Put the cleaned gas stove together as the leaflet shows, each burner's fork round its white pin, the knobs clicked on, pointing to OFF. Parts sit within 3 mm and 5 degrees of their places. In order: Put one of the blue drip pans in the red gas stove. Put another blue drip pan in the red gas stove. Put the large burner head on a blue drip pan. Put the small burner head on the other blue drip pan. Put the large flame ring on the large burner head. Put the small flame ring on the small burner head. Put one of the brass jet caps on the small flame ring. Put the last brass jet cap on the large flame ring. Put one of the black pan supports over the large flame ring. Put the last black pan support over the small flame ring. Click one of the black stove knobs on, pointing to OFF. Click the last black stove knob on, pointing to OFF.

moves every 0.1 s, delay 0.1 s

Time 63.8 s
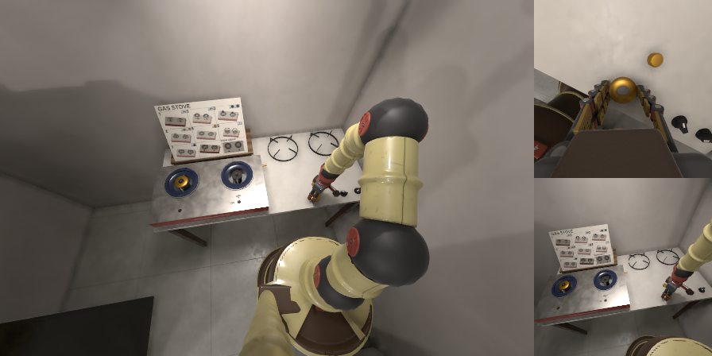C561 R568731347500600500573500569057e561563311

R462475507
R449474511
R441475513
R438475514
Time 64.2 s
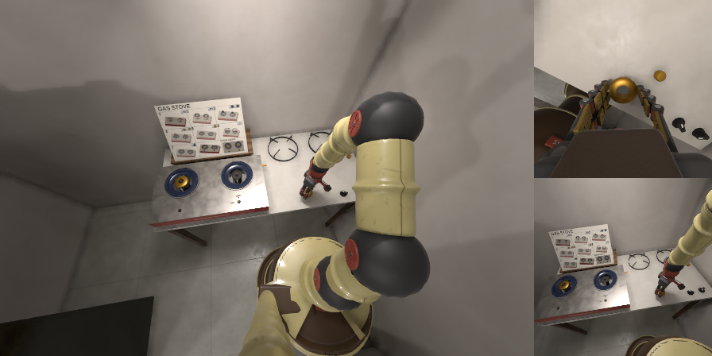C561 R553721351502600500573499568057e551557307

R438475513500499502500
R439475513
R439476513
R438477513
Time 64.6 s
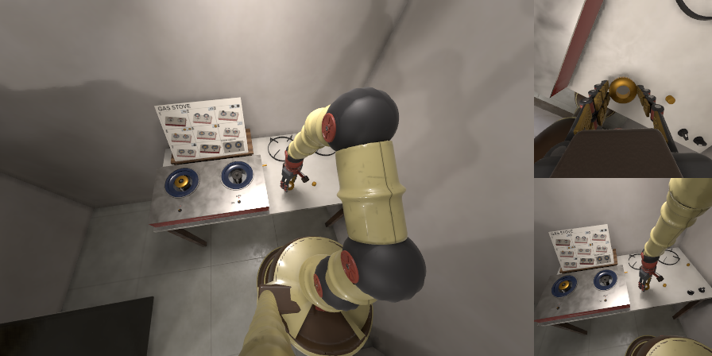C561 R527711357502600500572498569057e537553302

R438480513
R437483514
R436486514
R436490514
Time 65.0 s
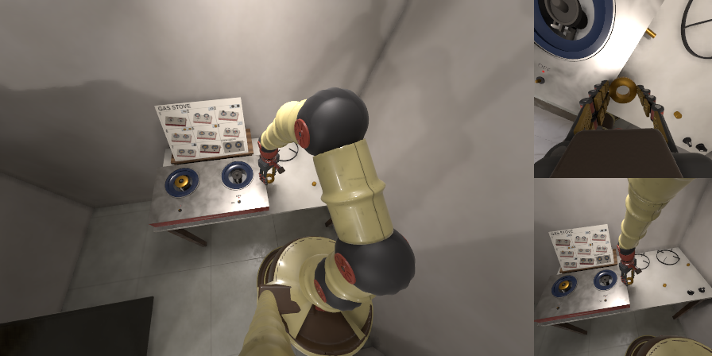C561 R500703363502600500572499569057e525552302

R436494514
R438500513
R443504512
R457505509
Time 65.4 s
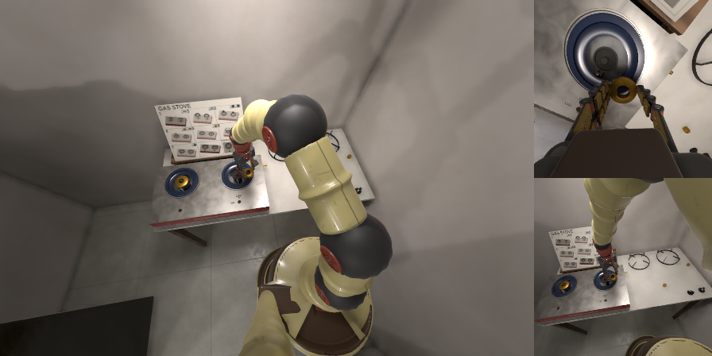C561 R473701369502600500572499569057e512558305

R473503506
R488501502
hold
hold
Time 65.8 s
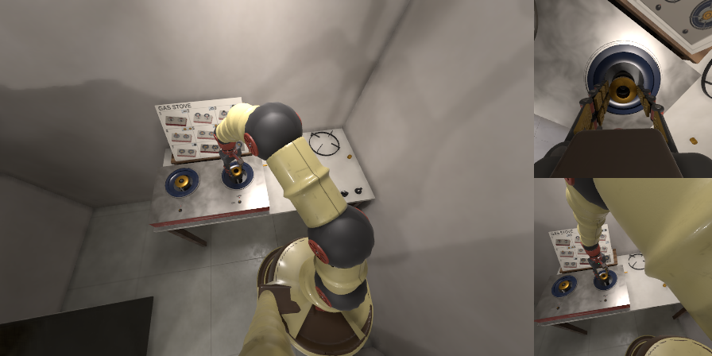C561 R460703372501600500572499569057e505563307

hold
hold
hold
R501502500
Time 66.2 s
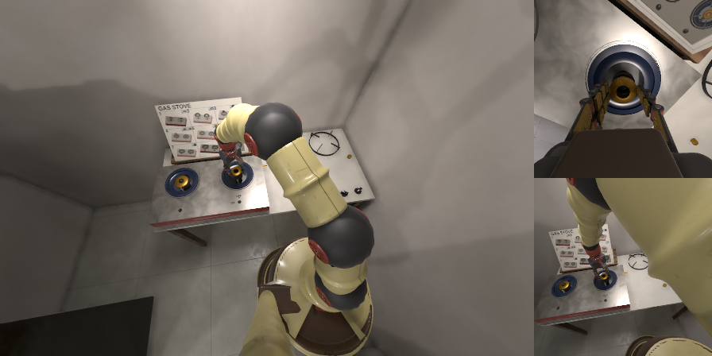C561 R459704372501600500572500569057e505564308

R501507500
R501509500
R500508500
R501508500
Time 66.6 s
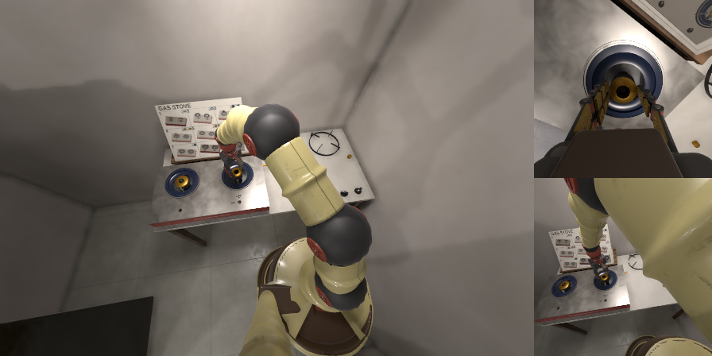C561 R459707372501600500572500569057e504566309

R501509499
R501507499
R501503499
R501500499
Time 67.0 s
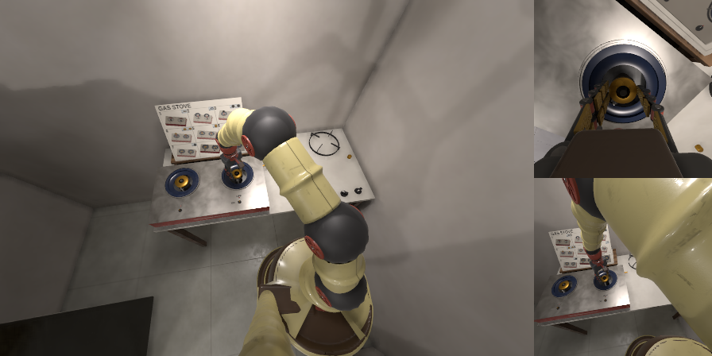C561 R459711372501600500572500569057e503568311

hold
hold
R501499499500500500510
R501499499500500500509
hold
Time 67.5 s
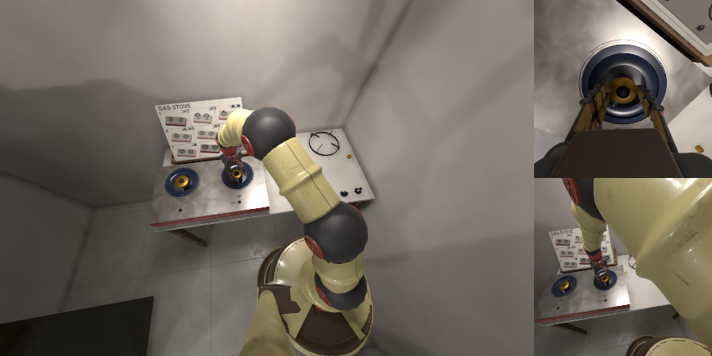C561 R459712373501600500572499569057e503568311

hold
hold
hold
R501494499
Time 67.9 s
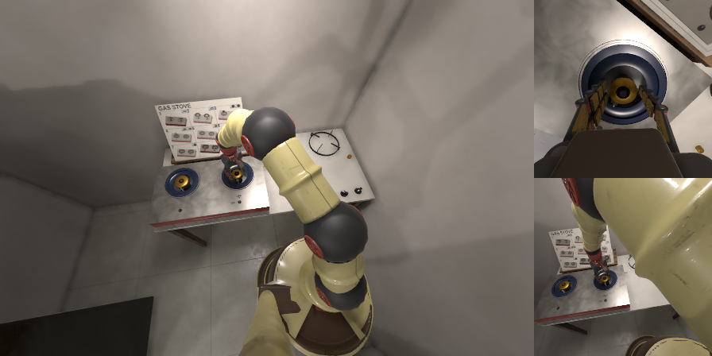C561 R459712373501600500572499569066e503569311

R502488499
R508481501500501500471
R518476503
R533478507500503500500
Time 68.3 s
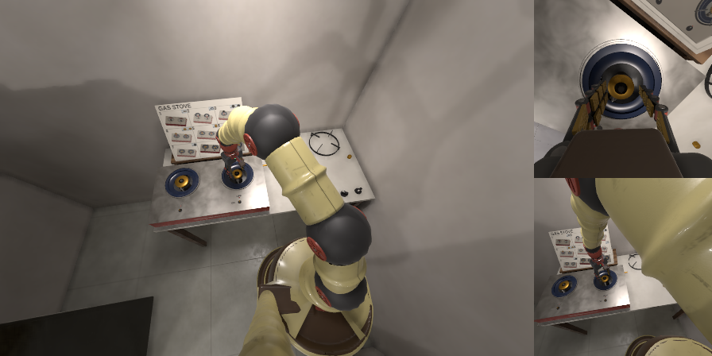C561 R462707373501600500573499569066e505566310

R549485512500504500500
R560494515500505499500
R564501516500505499500
R564505516501506499500
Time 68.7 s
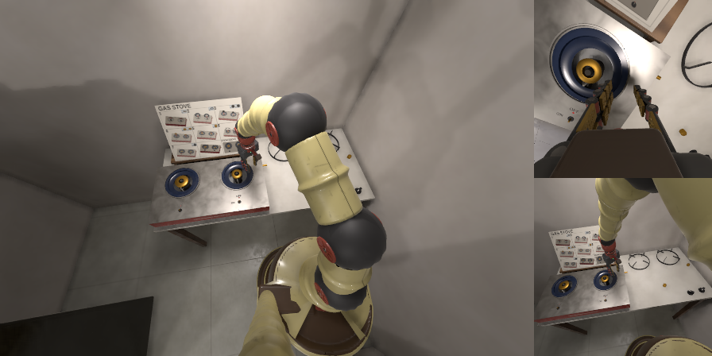C561 R483702379501600500577499564040e515560310

R564507516501506498500
R564507515501505498500
R564508516501505498500
R565508516501506498500
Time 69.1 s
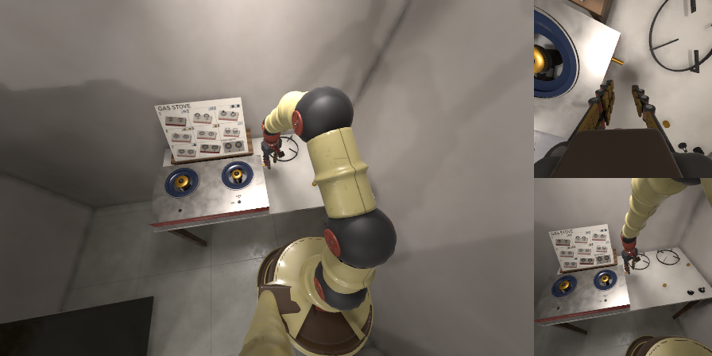C561 R510706386501600501582498557037e528560314

R565508516501506498500
R565508515501505499500
R564508516501505498500
R564508517501506498500
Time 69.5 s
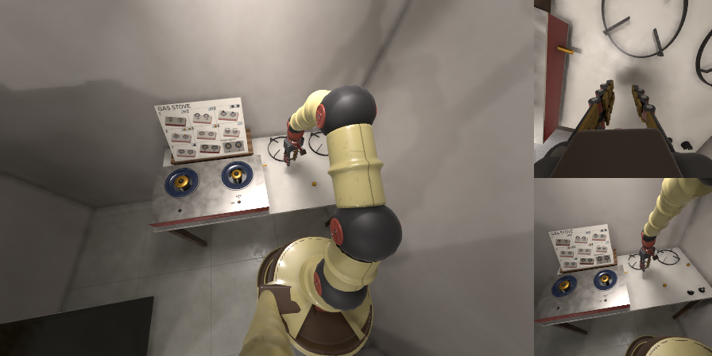C561 R538710393502600501586497550037e541563320

R564509516500506498500
R565508516501505498500
R565508516501505498500
R565508516501506498500
